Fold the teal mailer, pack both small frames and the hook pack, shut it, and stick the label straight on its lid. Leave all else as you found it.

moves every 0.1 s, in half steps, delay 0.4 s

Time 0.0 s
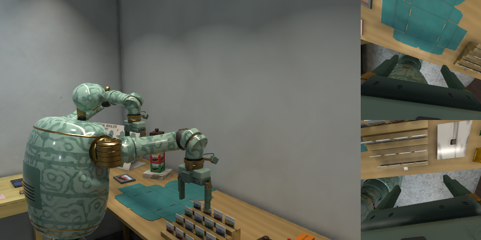C510 R512615519501600500571500429110e504574589 L445595633500600500570500428110e399541689

hold
R499494498 L499494498
R499484498e496486498 L498484497e494480495
R497472500e490472497 L496470498e488464491
R496460498502500499500e488460497 L496458498502500499500e486454488
R496450498e486454495 L497450500e485450486
R499448498e485452496 L500448500e485448486
R500452500e486454498 L500452500e486450488
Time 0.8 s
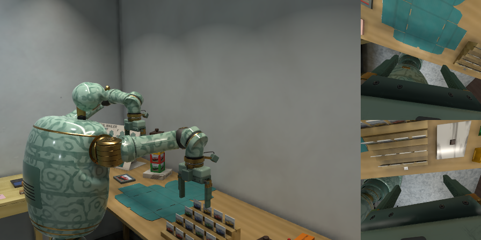C510 R512612519501600500570500429110e503571589 L445592633500600500570500428110e397536688

R500460500e486462498 L499460498e488456491
R500458500e486462498 L499460498e488456491
R500454500e486458498 L500454500e488454491
R499456498e486458498 L498456501e488454491
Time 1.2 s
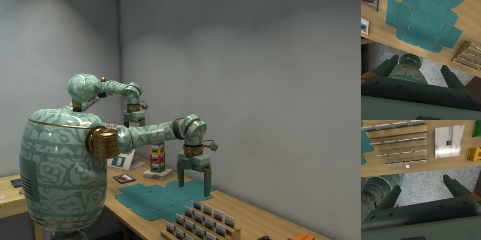C510 R512601518501600501570500429110e500560588 L444581633500600501570501428110e394525685

R500456500e489460498 L498458501e490454490
R500458500e489460498 L500458500e491458492
R500460500e489462498 L500460500e492460493
R500458500e489462498 L500458500e491456492
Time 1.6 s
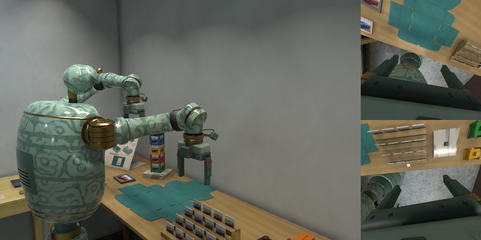C510 R512591518501600501570500429110e497551587 L444571633500600501570501428110e392515683

R498460501e490464500 L500460500e492458493
R498470501e490472500 L500470500e495464496
R500484500498500501500e493484500 L500484503e497478500
Re498496501 L501496502e498492501
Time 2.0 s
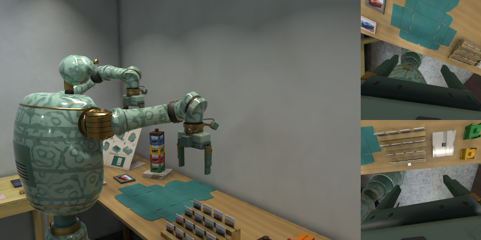C510 R512582519501600501570500429110e495543587 L445562633500600501570501428110e390506681

L500500500
hold
hold
hold
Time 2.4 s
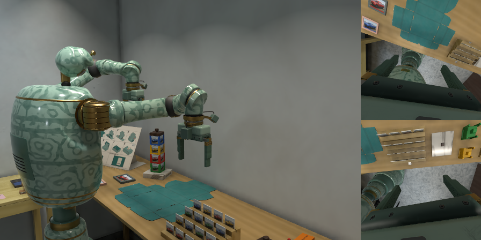C510 R512578519500600500570500429110e493539587 L445558633500600501570501428110e390501680

L499498498498500501500
R500498500 L500500497496498501500
L501504494493492500500
L502508489487486500500e499508508
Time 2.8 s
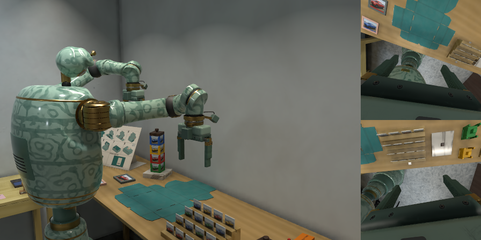C510 R512578519500600500570500429110e493539587 L445558633500600501570501428110e390501680

L504512482481480502500e497508510
L506514478475474504500e501518514
L510514473469468506500e501528522
L512514469463460508500e500528523
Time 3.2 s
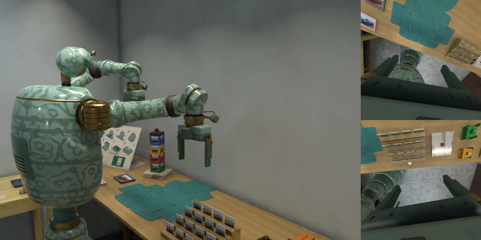C510 R512578519500600500570500429110e493539587 L445559632500600495574497432110e390502682

L514512465457452512500e499534526
L520510463453446518500e499542528
L528506464448438524500e499546528
L535500466443430530500e497550530
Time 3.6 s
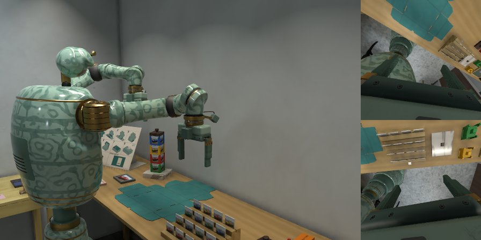C510 R512578519500600500570500429110e493539587 L447563626499596473588488454110e390507685

L542494473439424536500e494556532
L552492483435418544500e491560532
L564494499430414553500e490564530
L573498518424412559500e484562529
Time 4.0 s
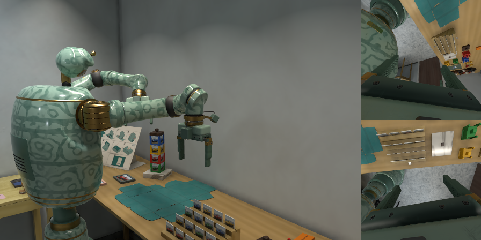C510 R512578519500600500570500429110e493539587 L453564618504579439600497503110e390517691

L580506543420408567500
L582522566416406575500
L580544587413406580500
L573570608410406583500
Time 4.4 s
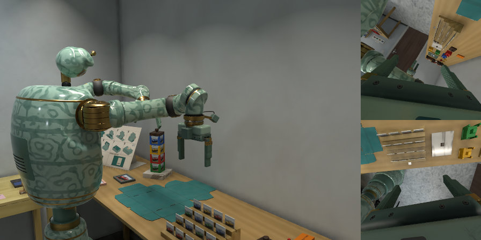C510 R512578519500600500570500429110e493539587 L467563617527546416572548550110e388529697

L559598626408404584500
L536626635408404584500
L510654637408404584500
L479674636410400580500
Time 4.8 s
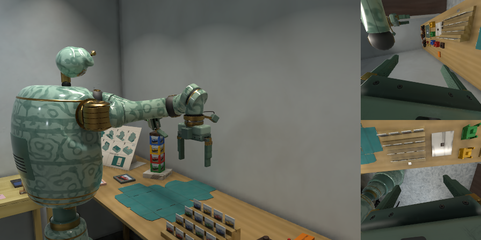C510 R512578519500600500570500429110e493539587 L484572635565522428493597523110e383545702

L450668627418398574500e458560507
L433632610432406563500e459540508
L427588592447416552500
L421564574456426545500
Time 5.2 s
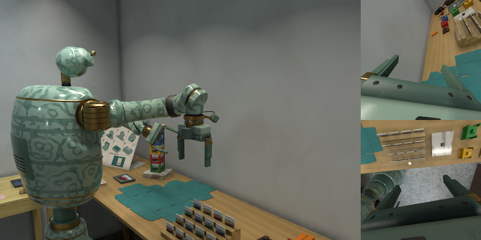C510 R512578519500600500570500429110e493539587 L488604664588535467452561438110e375560705

L413554558464434542500e462516509
L408548544470440543500e463518508
L404542532473446540500e466514505
L406536521478452537500e469510506
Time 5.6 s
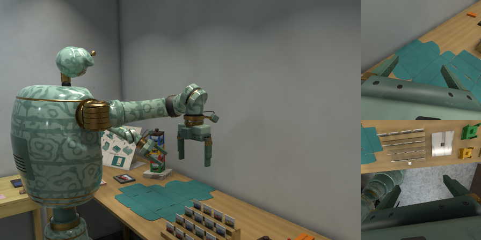C510 R512578519500600500570500429110e493539587 L473626685577564500491510401110e366566707

L412528513481460534500e474506505
L418522507484466532500e475506504
L425512504486472528500e477504502
L436510501489478526500e481504502
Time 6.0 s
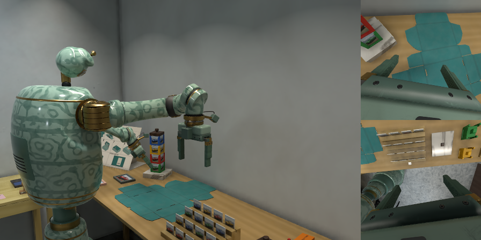C510 R512578519500600500570500429110e493539587 L453636693552585511532492406110e358570708

L446506501491482522500e486504501
L457502500495486516500e488502501
L469502498497490512500e491502502
L482500499498494507500
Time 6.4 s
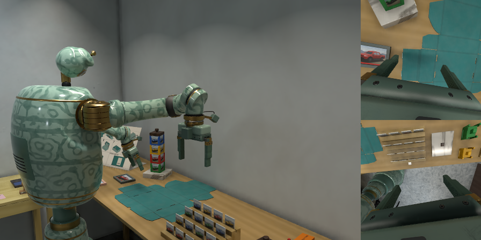C510 R512578519500600500570500429110e493539587 L437640694530595510554492416110e352571709

L492498499
L497498500
hold
hold
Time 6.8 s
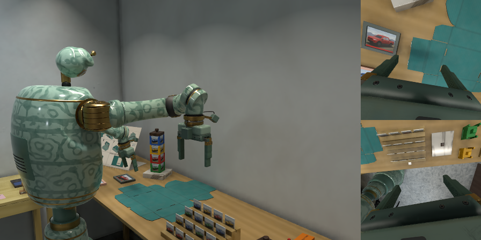C510 R512578519500600500570500429110e493539587 L430641694520598509561495421110e350571709

hold
R499498498
R497494492495498504500
R491490484489494506500e502514496
R488484477484492509500e502524499
R486478471481492514500e502528499
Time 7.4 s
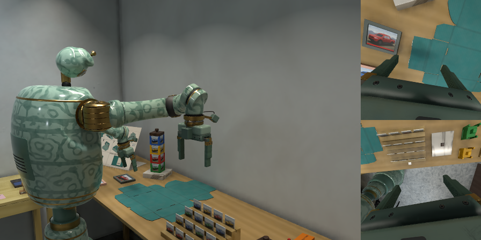C510 R512578519500600500570500429110e494539587 L429641694520598509561495421110e350571709

R483472468476490518500e502532493
R481464464470488520500e503538490
R481458462467488522500e501544492
R482452463464488525500e500550490
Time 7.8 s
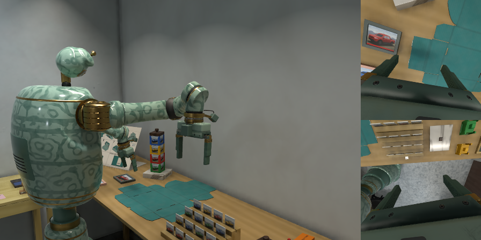C510 R510575514493599489574497433110e494543586 L429641694520598509561495421110e350571709

R485446464459486526500e498556487
R489442466455486526500e495564484
R494438469452486523500e493568480
R502436473450484520500e489572476
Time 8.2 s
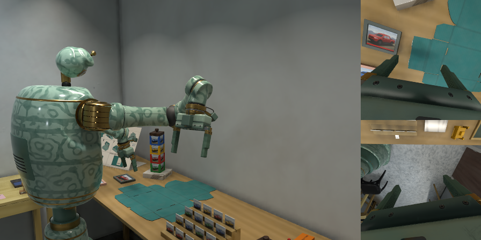C510 R506566506479591464581495441110e494552584 L429641694520598509561495421110e350571709

R510436480447480520500e486576471
R519434488444476519500
R528434497442474519500
R538434511439470518500
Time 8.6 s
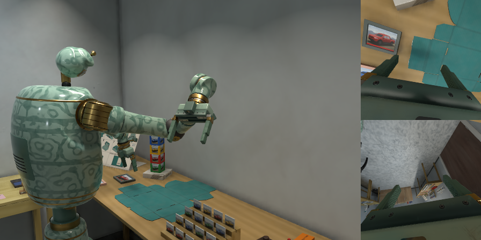C510 R505553500471568432588491453110e493566580 L429641694520598509561495421110e350571709

R549436528436466521500
R556440548434464525500
R564452569433460528500e452574433
R571470592432456529500e446570425
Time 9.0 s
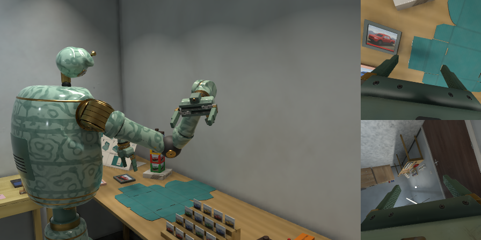C510 R511538499480528406597489476110e488583572 L429641694520598509561495421110e350571709

R574492612430452533500e441566422
R575520634430448537500e436558418
R570552650433444540500
R556590661432442543500
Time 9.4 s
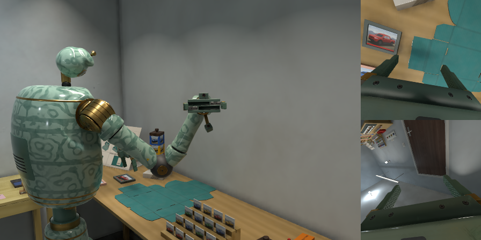C510 R525528514509477403600506508110e478599559 L429641694520598509561494421110e350571709

R538628667433438548500
R512664673436432551500
R478698691437418552500e429498396
R441700714448396547500e455482404
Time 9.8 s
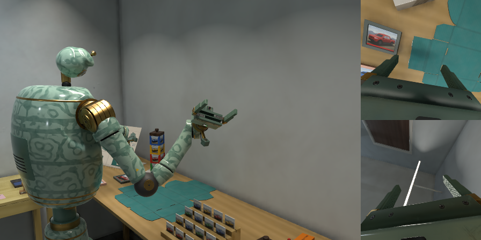C510 R540540547556444438583546533110e463610541 L429641694520598509561494421110e350571709

R414650719466386535500e501470432
R405580706484388522500e542464463
R402528686491392514500e568462487
R397502662487400510500e578460501
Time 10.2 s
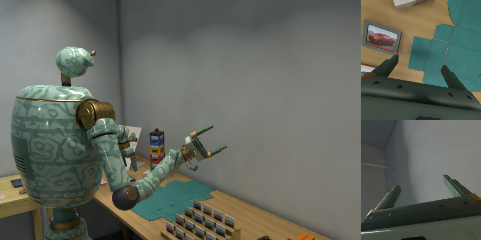C510 R536579588590459511534585540110e449610521 L429641694520598509561494421110e350571709

R388492637479408506500e581456512
R383494610472414499500e578452517
R381504584464422489500
R383518560458430481500
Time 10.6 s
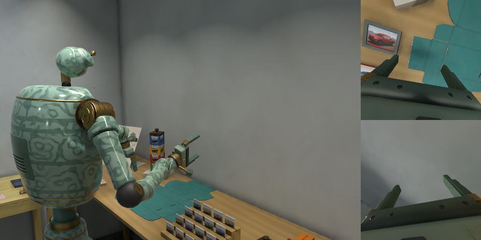C510 R514590629559473576490591540110e460604518 L429641694520598509561495421110e350571709

R389530536455438476500
R404540512452444473500e554454519
R424548492450450470500e544458519
R444554475449458468500
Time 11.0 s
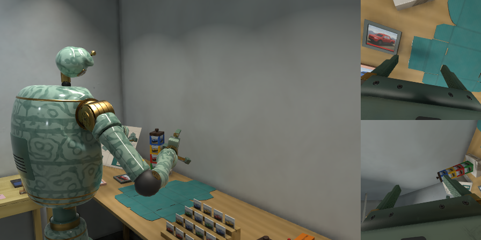C510 R489592649506495600482598506110e475595522 L429641694520598509561495421110e350571709

R468556461449466466500
R488556451451470464500
R506550445452476466500
R520544440455482466500e528456507
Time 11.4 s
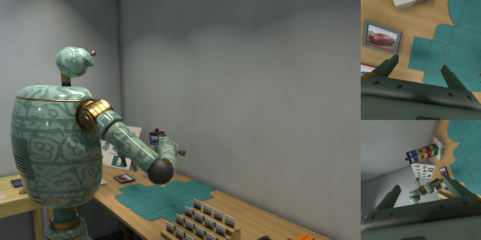C510 R471604648473534590507594467110e484585526 L429641694520598509561495421110e350571709

R533536438458486467500e524456505
R543528438460490467500e520460503
R547520440463494468500e515466504
R550514443467496470500e513470500
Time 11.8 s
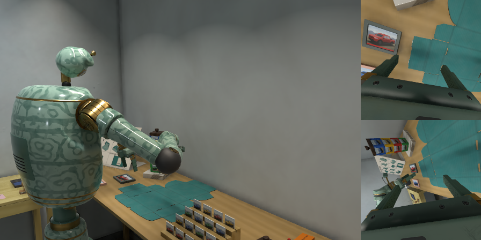C510 R471616636472570566537571441110e490577527 L429641694520598509561495421110e350571709

R550506447470496473500e511472502
R548500451472498473500e510474503
R545496456476500475500e507478500
R540494463482500479500e505482496
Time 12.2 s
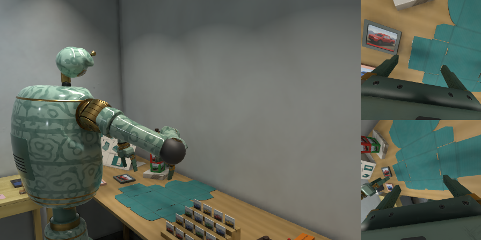C510 R481622622487590542554542427110e494569527 L429641694520598509561495421110e350571709

R533494468484500482500e504484499
R528494474486502485500
R522494479489502488500
R516494485494500492500
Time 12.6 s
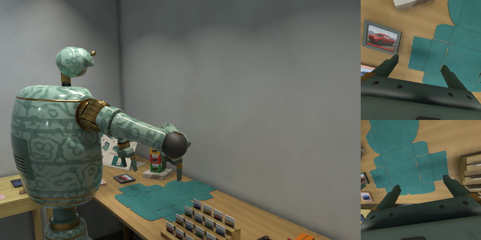C510 R491622613504597525561518422110e495564526 L429641694520598509561495421110e350571709

R508496491496500495500
hold
hold
R502544499500500500495 L502526499500500503497
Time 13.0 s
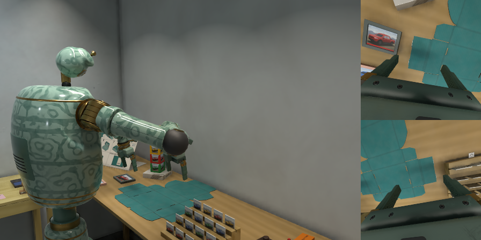C510 R496621608513598518561506421110e496562526 L429641694520598509561495421110e350571709

R505586496500500500491 L502554496500500503494
R506604495 L502564496
R504602495 L502562496500500500497
R500602497 L500562497
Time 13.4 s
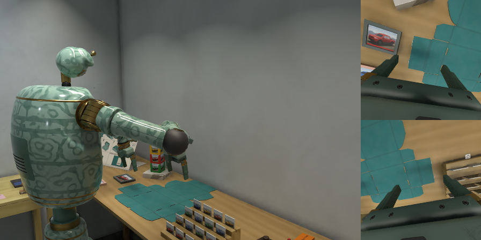C510 R496624607513598517561505421105e495563526 L429643694519598508561495421107e351572709

R500602497 L502560496
R500602497 L502550496
R499596498 L500538497
R498572501 L499528498
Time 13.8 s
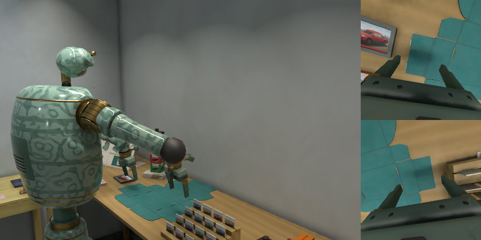C510 R497647606513598516561505421101e492573528 L430657693518598508561495421101e353580705

R498544501 L499518498
R500520500500500500500 L500510500
R499506498 L500502500
hold
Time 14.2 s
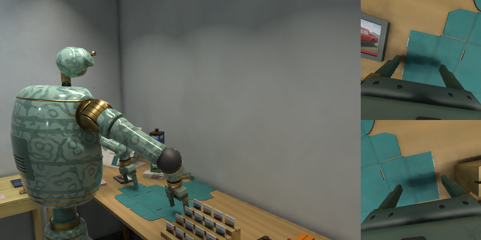C510 R497667606513598516561505421101e489582532 L431666692519598508561495421101e354584702

hold
R499506498 L500502500
R500510500 L500506500
hold
L500504500
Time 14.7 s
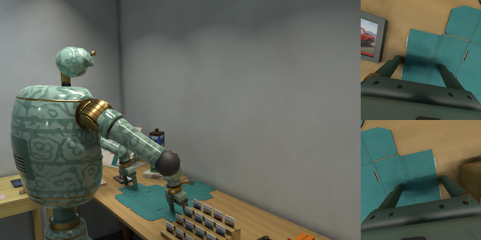C510 R497669606514598516561504421101e488583532 L431668692519598508561495421101e354585701

hold
hold
R496508505 L505504496
R493506510 L510504493
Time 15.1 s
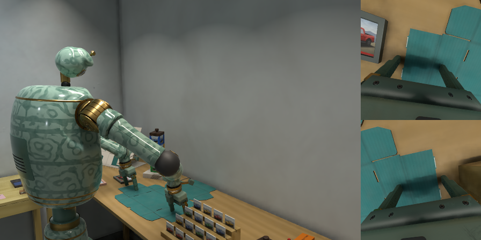C510 R497669606514598515561503421101e488583533 L430668692519598509561496421101e355585701

R492504516 L513502490
R490502520e503500510 L513502490
L510502493
R497500510 L506500495
hold
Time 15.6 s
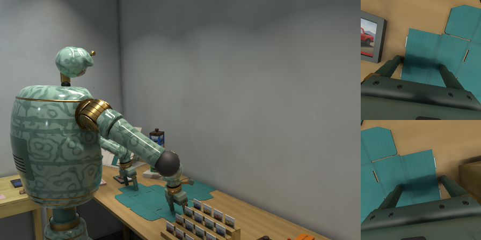C510 R497669607514598515561503421102e488584534 L431668692518598509561496421101e356586701

R498500504 L503500498499500498500
R498500504504498502500
hold
hold
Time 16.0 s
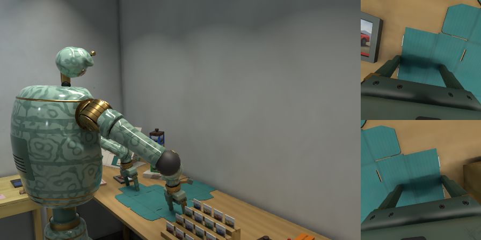C510 R496669609514598515561504421102e489584535 L432668691518598509562496421102e357586700

R499498506494500495500 L504498499508500504500
R499496508486500488500 L507494500516500511500
R498492507483500488500 L506492498518502514500
R496492508483498488500 L505492496518502514500
